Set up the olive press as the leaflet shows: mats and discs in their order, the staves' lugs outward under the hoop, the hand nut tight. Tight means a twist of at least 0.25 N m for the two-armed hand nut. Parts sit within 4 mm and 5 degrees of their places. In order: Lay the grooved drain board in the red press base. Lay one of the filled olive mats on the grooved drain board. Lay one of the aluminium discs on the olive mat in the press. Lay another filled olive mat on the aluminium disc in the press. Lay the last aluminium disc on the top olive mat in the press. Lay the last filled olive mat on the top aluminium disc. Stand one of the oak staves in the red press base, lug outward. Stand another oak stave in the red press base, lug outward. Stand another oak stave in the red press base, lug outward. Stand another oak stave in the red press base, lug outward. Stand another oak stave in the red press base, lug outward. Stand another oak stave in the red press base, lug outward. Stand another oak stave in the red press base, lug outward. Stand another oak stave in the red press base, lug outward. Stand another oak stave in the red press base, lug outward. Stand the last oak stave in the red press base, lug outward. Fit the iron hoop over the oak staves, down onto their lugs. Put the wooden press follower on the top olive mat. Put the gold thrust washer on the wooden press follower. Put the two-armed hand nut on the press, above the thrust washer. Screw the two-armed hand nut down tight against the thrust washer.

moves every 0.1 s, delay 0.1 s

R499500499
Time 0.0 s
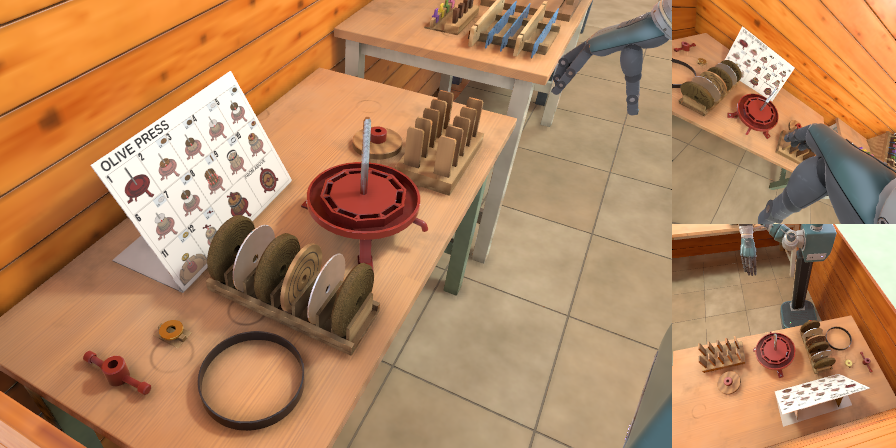C542 R600609442499600500420499559096t515488623i521606624m504606625r487607622l472604602e687581386

hold
Ri501500500r500489501l500498501
Ri502500500m501500500r500458494l502476507
Rm502500500r502436467l506446496
Rr503448447l507438468
Ri501500500r502476454l504461454
Rr501496475l502487462
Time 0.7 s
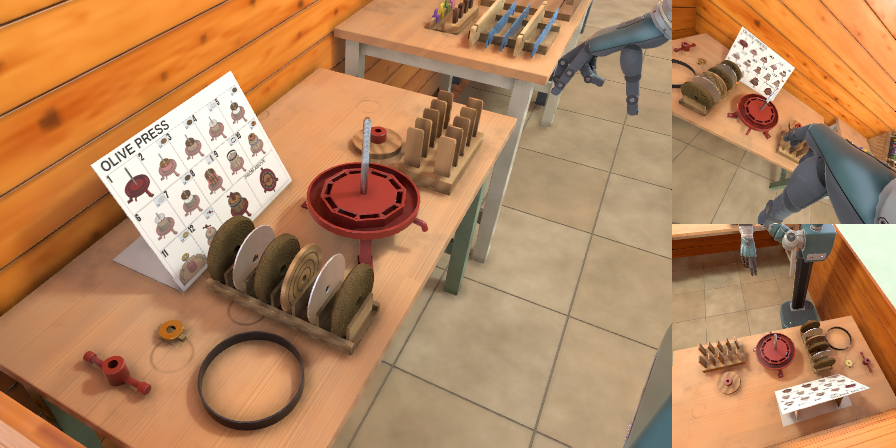C542 R600609442499600500420499559096t515488623i523606624m506606625r490540581l478542588e687581386

Rr500500493l500501485
Rl501500495
Rr500500498 B500498501
B501494504
Rl500500498 B502487507
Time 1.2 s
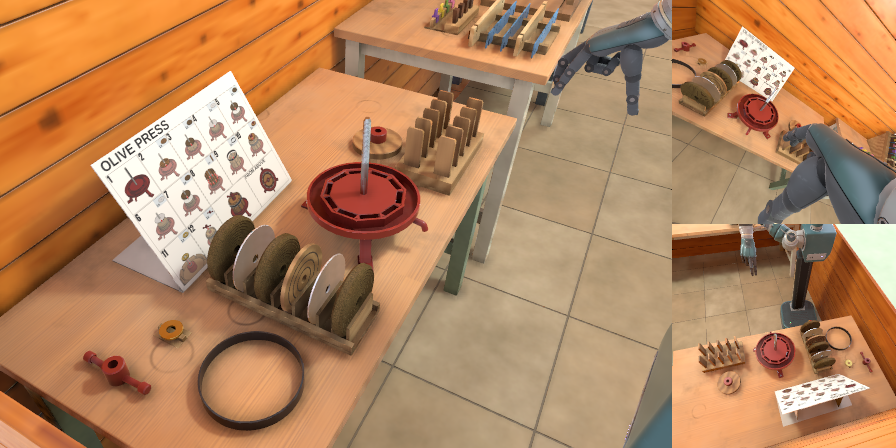C542 R600608443499600500419499559096t515488623i524605624m506606625r490540566l479539561e687581387

B503480511
Rl500500499 B504473514
B505467518
B506462520
B507459523
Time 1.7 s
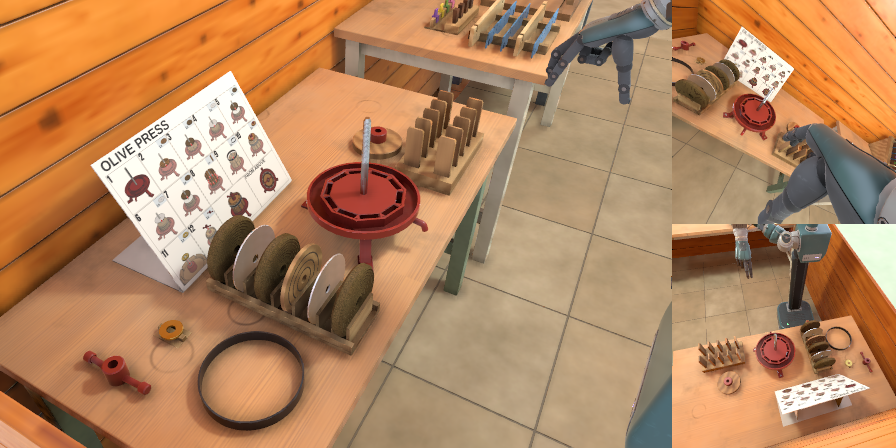C542 R600608456499600500416499555096t515488623i524605624m506606625r490540566l479539559e690581405

B508455524
B509453526
B509451527
B508450528
B508450527
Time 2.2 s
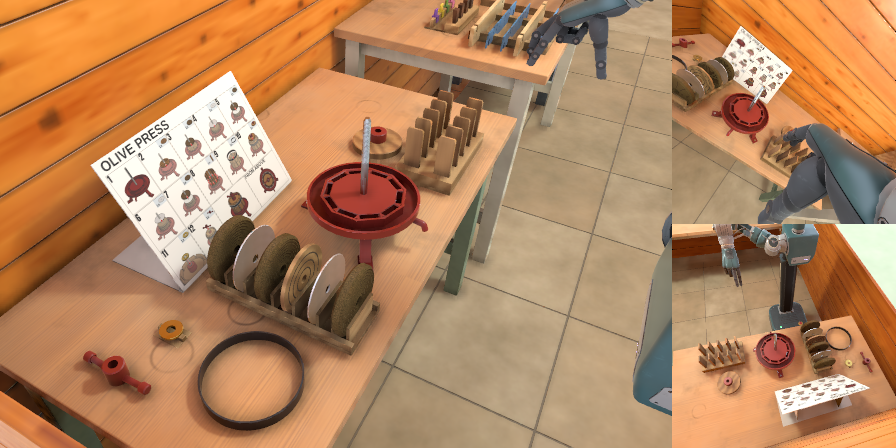C542 R597609478499600500411499546096t515488623i524605624m506606625r490540566l479539559e691581435

B508451526
B508453525
B507456524
B507460522
B506465520
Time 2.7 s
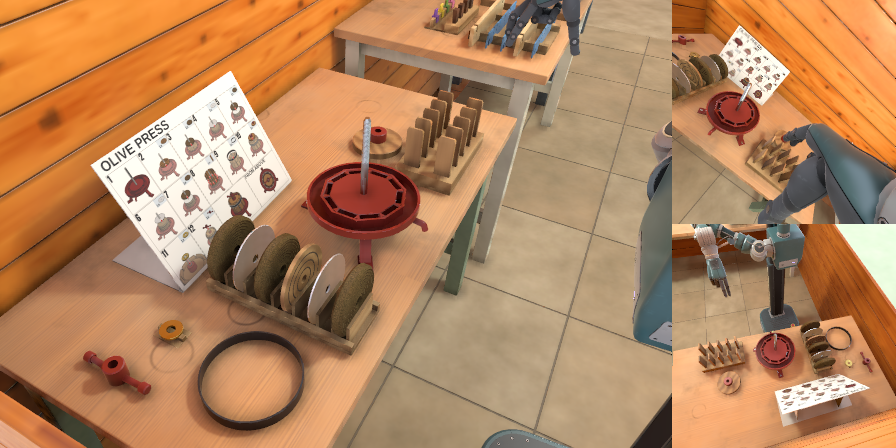C542 R593609497499600500408499539096t515488623i524605624m506606625r490540566l479539559e690581465

B505470517
B504475514
R500499498 B503481510
B501488507
hold
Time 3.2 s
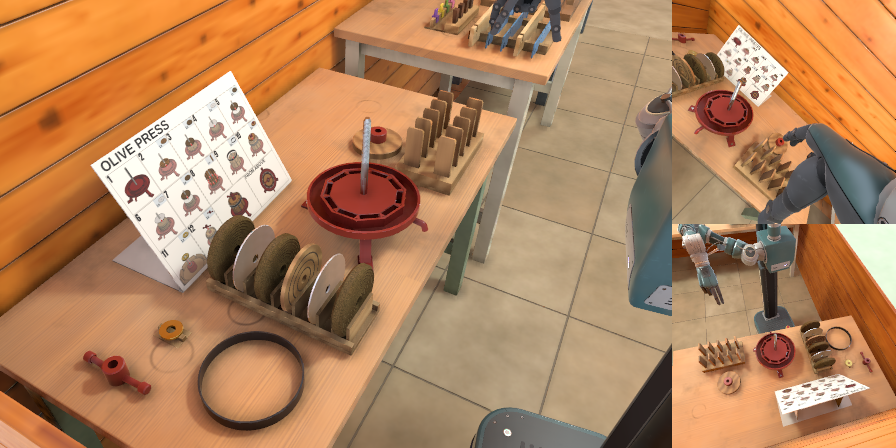C542 R589609508499600500406500534096t515488623i524605624m506606625r490540566l479539559e688581479

hold
hold
hold
hold
hold
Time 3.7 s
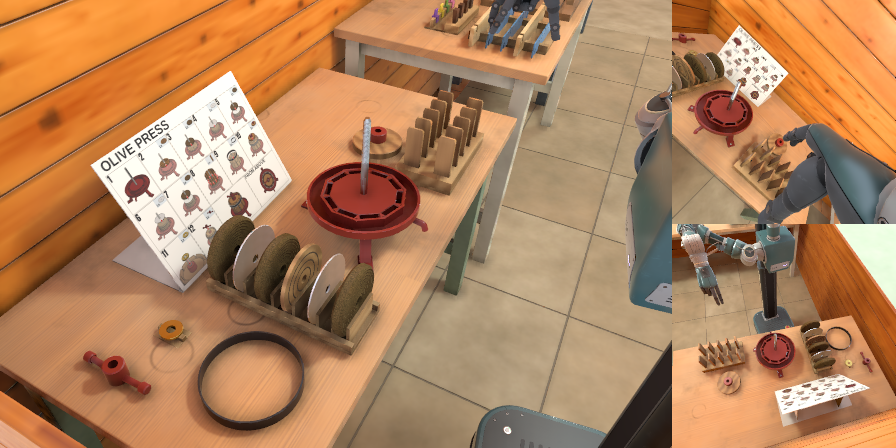C542 R589608508499600500406499534096t515488623i524605624m506606625r490540566l479539559e688581479

hold
hold
hold
R499500499
R497501500499500501500
R494502502498500503500
